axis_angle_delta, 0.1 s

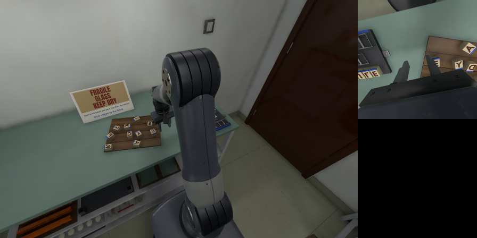R 485 -31 939, 1 -1 -100, -10 99 -1, 46. Base. Head -26 47. Camera 12 118 1522, 61 -31 -73, -45 -90 0

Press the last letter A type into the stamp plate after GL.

position: 0.3 5.3 -0.2; rotation: 0.04 0.00 -1.00 16.0
base: 0.0 0.0 0.0
head: 0.2 0.0
